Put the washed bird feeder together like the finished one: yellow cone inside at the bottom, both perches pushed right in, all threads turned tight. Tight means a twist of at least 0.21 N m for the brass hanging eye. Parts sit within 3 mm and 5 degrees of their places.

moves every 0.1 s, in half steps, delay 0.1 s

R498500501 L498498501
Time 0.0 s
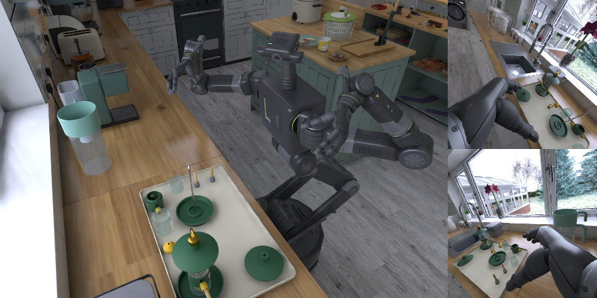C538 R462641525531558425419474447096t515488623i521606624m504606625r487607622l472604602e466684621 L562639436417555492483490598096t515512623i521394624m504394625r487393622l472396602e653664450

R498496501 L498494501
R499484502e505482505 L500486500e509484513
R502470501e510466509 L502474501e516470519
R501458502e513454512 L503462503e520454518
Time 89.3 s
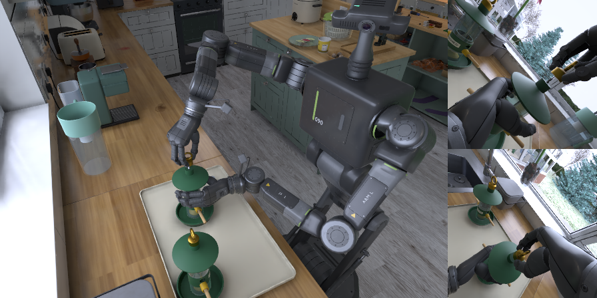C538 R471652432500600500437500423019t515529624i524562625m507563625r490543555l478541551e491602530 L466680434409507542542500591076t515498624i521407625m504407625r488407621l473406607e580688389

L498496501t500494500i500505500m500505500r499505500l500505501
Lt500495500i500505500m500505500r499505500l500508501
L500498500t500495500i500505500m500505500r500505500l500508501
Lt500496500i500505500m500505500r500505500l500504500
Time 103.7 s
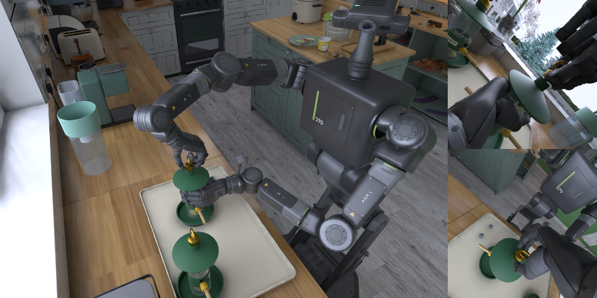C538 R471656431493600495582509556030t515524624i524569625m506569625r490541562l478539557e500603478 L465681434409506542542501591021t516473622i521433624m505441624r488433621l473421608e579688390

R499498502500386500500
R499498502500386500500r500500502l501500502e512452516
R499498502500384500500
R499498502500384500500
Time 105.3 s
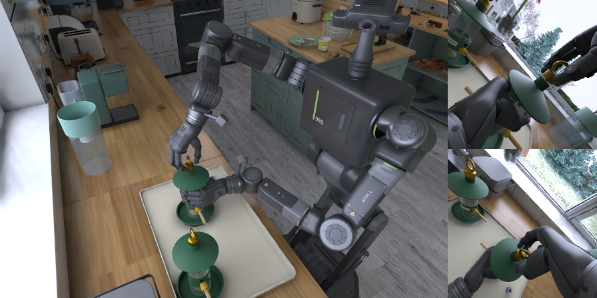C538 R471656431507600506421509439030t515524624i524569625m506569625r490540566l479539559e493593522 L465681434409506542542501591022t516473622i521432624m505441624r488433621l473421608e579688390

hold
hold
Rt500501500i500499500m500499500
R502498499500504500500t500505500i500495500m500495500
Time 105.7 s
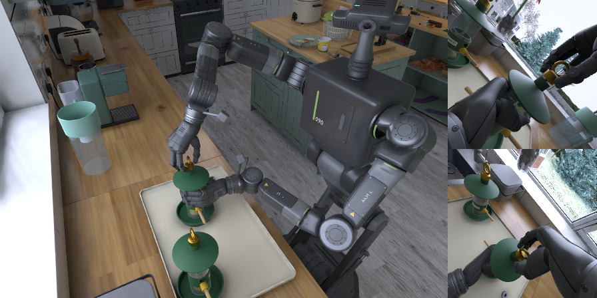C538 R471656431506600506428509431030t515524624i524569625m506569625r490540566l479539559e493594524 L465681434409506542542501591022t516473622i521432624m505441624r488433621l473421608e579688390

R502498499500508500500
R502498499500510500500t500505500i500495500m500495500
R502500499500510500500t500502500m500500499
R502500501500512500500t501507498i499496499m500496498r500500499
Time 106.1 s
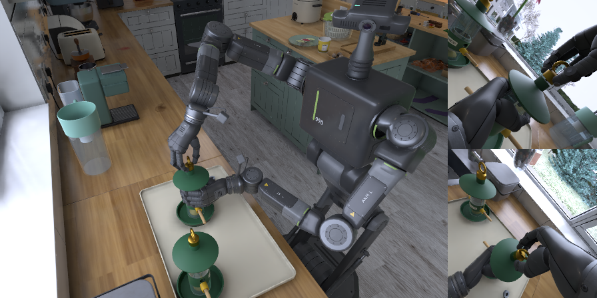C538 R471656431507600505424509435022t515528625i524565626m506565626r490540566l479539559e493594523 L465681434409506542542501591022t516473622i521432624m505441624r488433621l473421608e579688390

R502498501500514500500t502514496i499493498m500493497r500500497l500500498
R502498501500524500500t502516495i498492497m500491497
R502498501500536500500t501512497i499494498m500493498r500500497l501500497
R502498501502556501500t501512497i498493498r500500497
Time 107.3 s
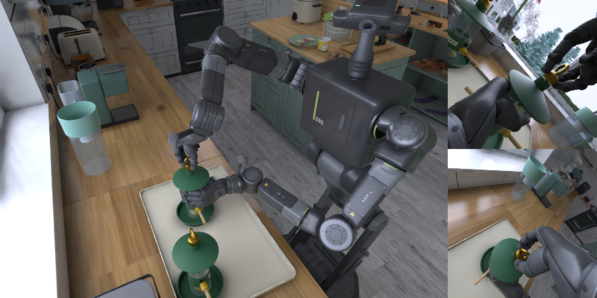C538 R471656431505600493439509578019t514530624i524564625m506564625r491540558l479540553e499589492 L465681434409506542542501591022t516473622i521432624m505441624r488433621l473421608e579688390

R504498501500622500500t503517495i498491498m499491497
R504498501500622500500t503519494i498491497m499490496r499502499l500501499
R504498501500620500500e506536460
R504498501500620500500i498490497e510522470
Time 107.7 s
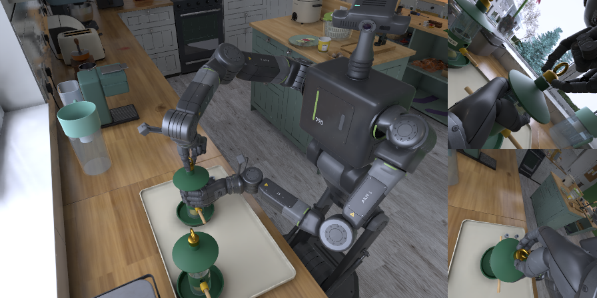C538 R471656431498600492522508597018t515530624i524563625m506564625r490542556l478541551e501597479 L465681434409506542542501591022t516473622i521432624m505441624r488433621l473421608e579688390

R504498499498622499500r500501499
R504498499498622499500
R502498499498620499500
R502498499500622500500t501516495i498492498m500493498
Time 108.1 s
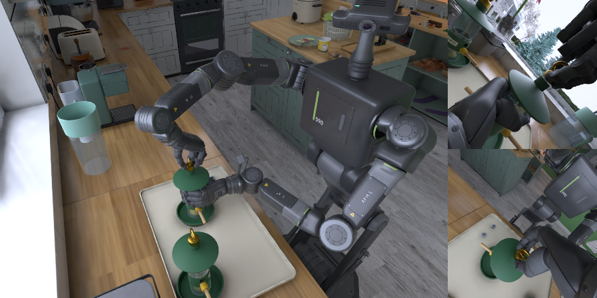C538 R471656431492600496589509545018t516530624i524563625m505563625r490543556l478542551e500602477 L465681434409506542542501591022t516473622i521432624m505441624r488433621l473421608e579688390

R502498499499622502500t500512496i498493498m501495498e465486600
R501498498499620502500
R501498498498622499500i499493498
R501498498498624499500t501514496m500494498
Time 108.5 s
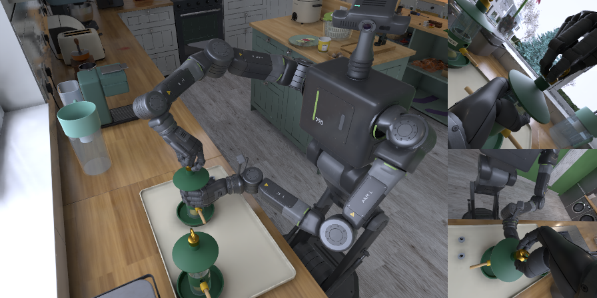C538 R471656431492600504592509461019t515529624i524563625m506564625r490543556l478542551e493599495 L465681434409506542542501591022t516473622i521432624m505441624r488433621l473421608e579688390

R501498498500618500500t502516495i499492497m500493497
R501498498500600500500t503518494i498491497m499492497e512462571
R501498498499576502500t503519494m499491497e508480554
R501496498498544501500
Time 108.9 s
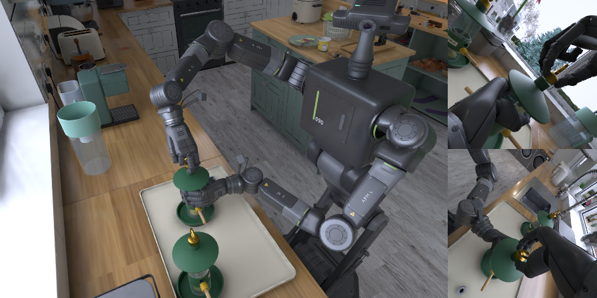C538 R471657431497600508538509408019t514530624i524563625m506564625r490543556l478542551e494591514 L465681434409506542542501591022t516473622i521432624m505441624r488433621l473421608e579688390

hold
hold
R501498498502500501500
hold
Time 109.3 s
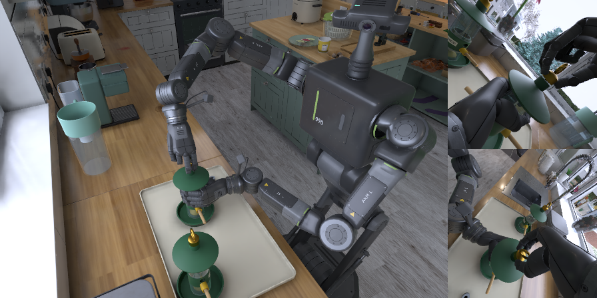C538 R471656431498600508526508404018t514530624i524563625m506564625r490543556l478542551e494590518 L465681434409506542542501591022t516473622i521432624m505441624r488433621l473421608e579688390

hold
R500498500500490500500t502510498i499495499m500496499
R500498500500476500500t499500500i500499500m500499500
R502498499502452501500t500499500i500501500m500501500
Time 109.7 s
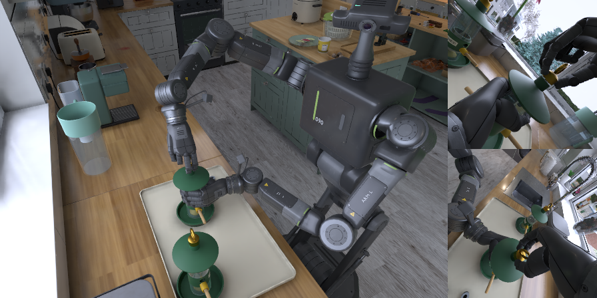C538 R471656431498600508530508405019t515530624i524563625m505564625r490543556l478542551e494590518 L465681434409506542542501591022t516473622i521432624m505441624r488433621l473421608e579688390

R502498499502426501500t499498500i500501500m500502500
R502498499500404500500t499498500i500502500m500503500
R504500499500392500500t499498500i500502500m500503500
R504500501500386500500t499498500i500503500m500503500
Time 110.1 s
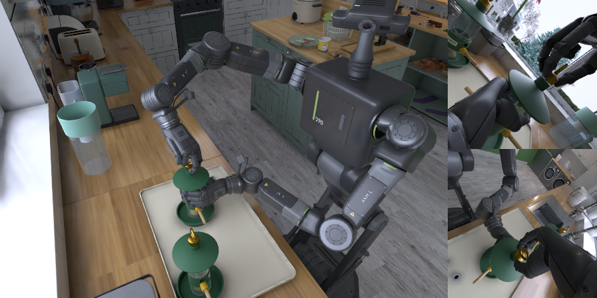C538 R471656431493600505576508436024t515527624i524566626m505566625r490543556l478542551e491598509 L465681434409506542542501591022t516473622i521432624m505441624r488433621l473421608e579688390

R504498501502384501500r500499502l500499501
R504498501502384501500t500499500
R504498501502388501500t501499500i499501500m501501500r500500505l501498505
R504498501502392501500r500499504l501499504e538492419
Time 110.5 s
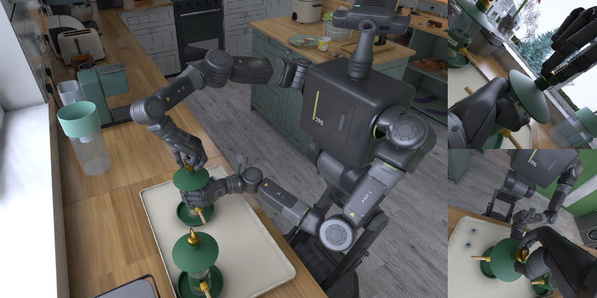C538 R471656431492600498599508513028t514525624i524568626m505569625r490542557l478541552e494605489 L465681434409506542542501591022t516473622i521432624m505441624r488433621l473421608e579688390

R502498501501398502500r500499507l501498504e542468437
R502496501499398502500l500499504e536460458
R501498502500392500500r500499504l500500504
R499498502502388501500r500500502
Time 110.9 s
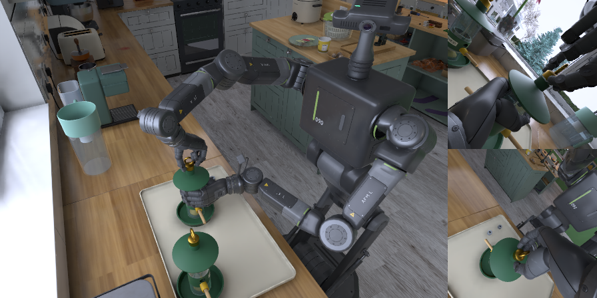C538 R471656431495600493563509577029t515525624i524569626m506569625r490541564l479538558e501601476 L465681434409506542542501591022t516473622i521432624m505441624r488433621l473421608e579688390

R499498502502386501500
R499498502500386500500e508448531
R499498502500384500500
R502498501500386500500e493462556
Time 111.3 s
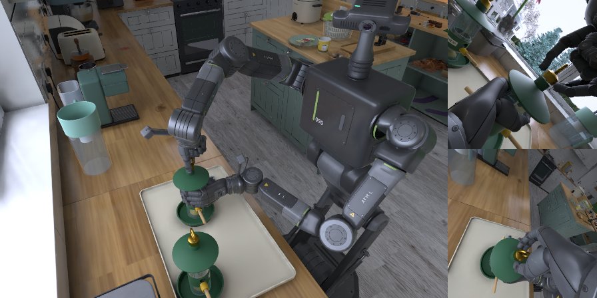C538 R471656431501600491485509599029t515525624i524569626m506569625r490541566l478539559e503592479 L465681434409506542542501591022t516473622i521432624m505441624r488433621l473421608e579688390

R502498501500386500500e482476570
R500498500500386500500
R500498500500386500500
R502498499500386500500
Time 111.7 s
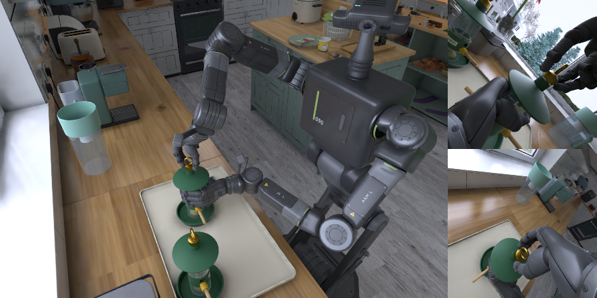C538 R471656431507600495417509556029t515525624i524569626m506569625r490541566l478539559e501585493 L465681434409506542542501591022t516473622i521432624m505441624r488433621l473421608e579688390

R502496499500388500500
R502498501500386500500
R502500501500384500500e482526590
R502500501500400500500
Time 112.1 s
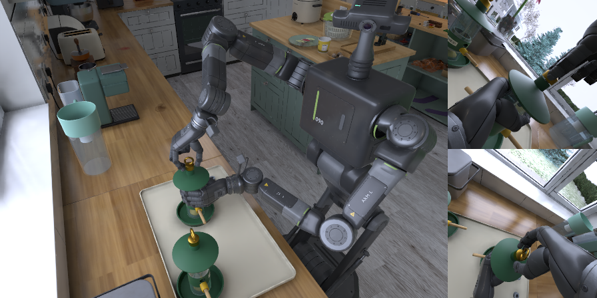C538 R471656431508600502403509476029t515525624i524569626m506569625r490541566l478539559e496586511 L465681434409506542542501591022t516473622i521432624m505441624r488433621l473421608e579688390

R501498498498418499500
R501498498498448499500
Lt500472491i500515496m500511495r501506498
R502498499500496500500
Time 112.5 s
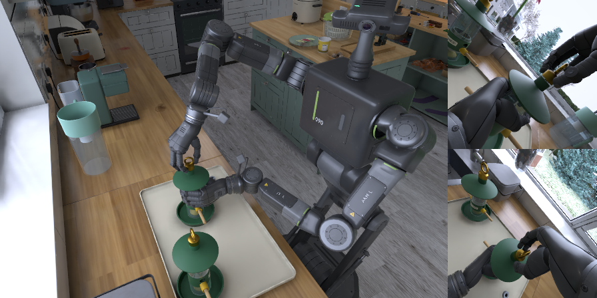C538 R471656431506600505427508432029t515525624i524569626m506569625r490541566l478539559e493592523 L465681434409506542542501591022t516473622i521432624m505441624r488433621l473421608e579688390

hold
hold
R500500500501504498500t500503500i500496500m500496500
R499500502500508500500t500505500i500494500m500495500
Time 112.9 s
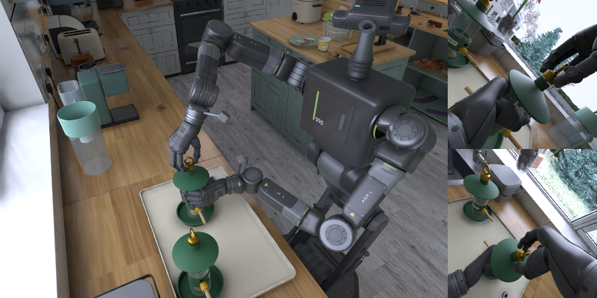C538 R471656431506600505427508432029t515525624i524569626m506569625r490541566l478539559e493593523 L465681434409506542542501591021t516473622i522433624m504441624r488434620l473421608e579688390

R502498501502510501500m500495500
R502498499502510501500t500504500i500494500m500495500
R502498499500512500500t500501500i500498500m500499500
R502498501500516500500t501508498i499495498m500496498r500500499l500500499
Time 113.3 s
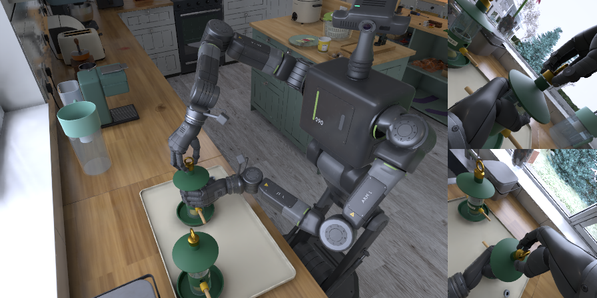C538 R471656431507600506423509437021t515528625i524564626m506564626r490541566l478539559e494592522 L465681434409506542542500591021t516473622i522433624m504441624r488434620l473421608e579688390

R502498501500524500500t502516495i499492497m499493496r500500497l501500497
R502498501500536500500t503520493i498490496m499490495e508480477
R502498501500554500500t503519494r500500497
R502496501500574500500t503519494i498489497m500491497r500500497l501500498
